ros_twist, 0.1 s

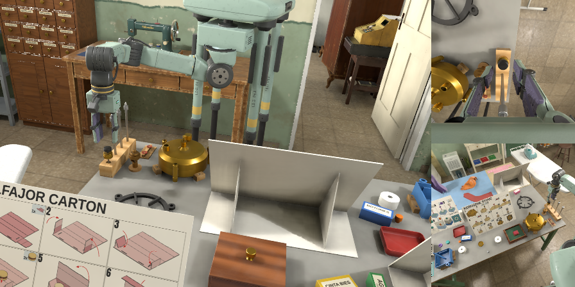R 762 -157 939, 0 0 -100, 24 -97 0, 40. Base. Camera 1593 509 1485, -83 -30 -47, -38 92 7

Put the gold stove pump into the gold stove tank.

twist: {linear: {x: 0.000, y: -0.004, z: -0.052}, angular: {x: 0.00, y: 0.00, z: 0.00}}
gripper: {position: 0.040}
cmd_vel: {linear: {x: 0.000, y: 0.000}, angular: {z: 0.00}}
